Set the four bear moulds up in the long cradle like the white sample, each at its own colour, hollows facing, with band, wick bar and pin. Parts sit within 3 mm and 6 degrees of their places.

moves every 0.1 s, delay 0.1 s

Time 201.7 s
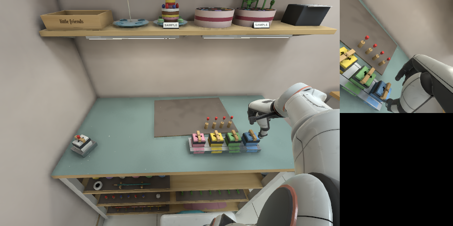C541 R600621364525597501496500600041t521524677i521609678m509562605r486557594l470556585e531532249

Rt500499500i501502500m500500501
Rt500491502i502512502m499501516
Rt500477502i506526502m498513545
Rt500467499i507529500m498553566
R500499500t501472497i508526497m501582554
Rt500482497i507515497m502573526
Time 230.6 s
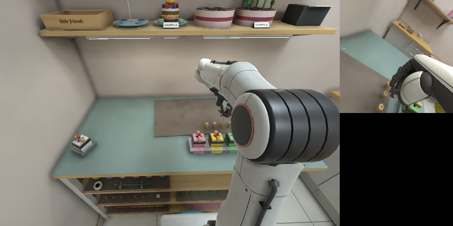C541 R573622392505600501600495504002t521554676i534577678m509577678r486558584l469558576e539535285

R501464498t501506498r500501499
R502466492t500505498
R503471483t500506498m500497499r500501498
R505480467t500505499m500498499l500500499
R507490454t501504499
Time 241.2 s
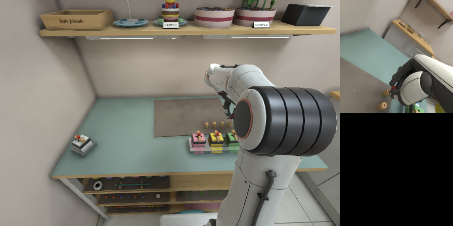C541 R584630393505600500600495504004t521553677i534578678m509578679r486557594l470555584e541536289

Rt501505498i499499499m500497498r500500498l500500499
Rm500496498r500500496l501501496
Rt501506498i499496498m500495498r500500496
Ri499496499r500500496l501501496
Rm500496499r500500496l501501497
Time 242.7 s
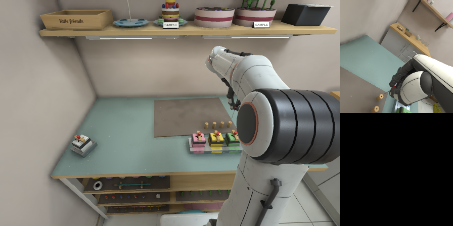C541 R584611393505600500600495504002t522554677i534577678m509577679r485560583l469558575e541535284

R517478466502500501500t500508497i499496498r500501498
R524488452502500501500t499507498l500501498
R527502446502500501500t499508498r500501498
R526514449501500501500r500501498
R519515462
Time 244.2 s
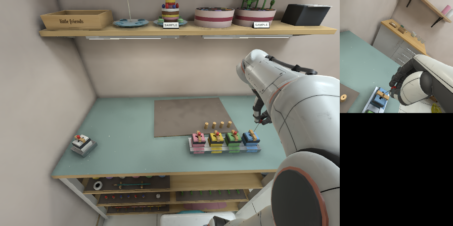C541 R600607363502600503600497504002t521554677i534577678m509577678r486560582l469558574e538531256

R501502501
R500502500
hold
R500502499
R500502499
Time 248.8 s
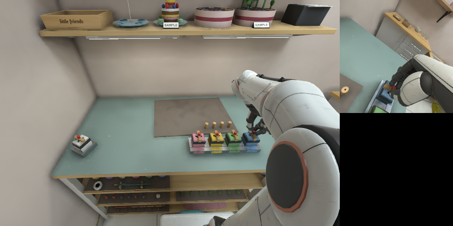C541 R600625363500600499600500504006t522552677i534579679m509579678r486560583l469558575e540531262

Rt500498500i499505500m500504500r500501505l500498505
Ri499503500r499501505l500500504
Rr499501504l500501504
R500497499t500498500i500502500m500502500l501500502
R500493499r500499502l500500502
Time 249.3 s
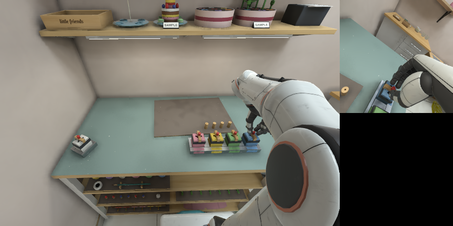C541 R600625363500600499600500504014t521549677i533585679m509584678r485560588l469557580e540531262

R500487499r500499502l501499502
R500482499t500499500
R500473495t500495500i500504500m500505500r500499502
R500461487t500490500i500509499m500510499l501499501
R501454475t500485500i500514500m500515500r500499501
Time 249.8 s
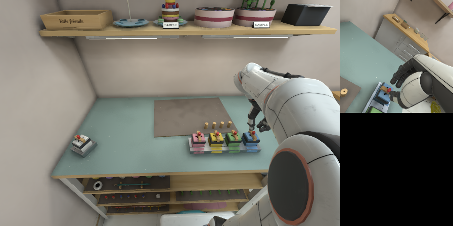C541 R600617362500600499600500504020t521546677i533587679m509587678r485559592l469556583e539531259

R501455463i500512500r500499501l501499501
R501464464499500500500
R501476473r500499501
R501488485
R500496494
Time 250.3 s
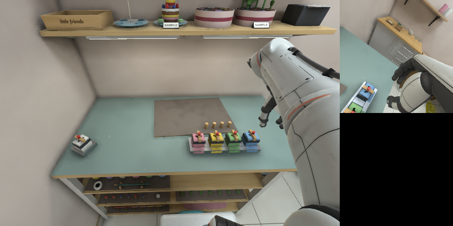C541 R600596347500600500600500504049t521531677i533602678m509602678r485558593l470555585e533533243

R500499499
hold
hold
hold
hold
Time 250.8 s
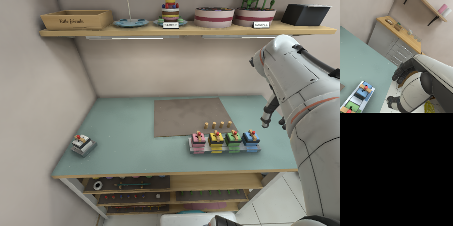C541 R600595346500600499600500504050t521531677i533602678m509602678r486558594l470555585e533533242

R501500500
hold
R500500500
hold
R500500500
hold
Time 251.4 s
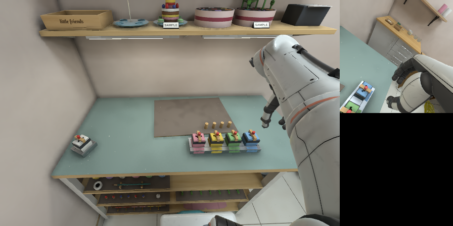C541 R601595346500600499600500504050t521531677i533602678m509602678r486558594l470555585e533533243

R500500500
hold
hold
hold
hold
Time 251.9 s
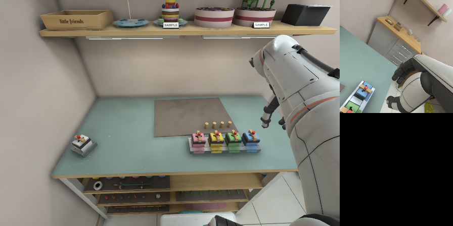C541 R601595346500600499600500504050t521531677i533602678m509602678r486558594l470555585e533533243

done
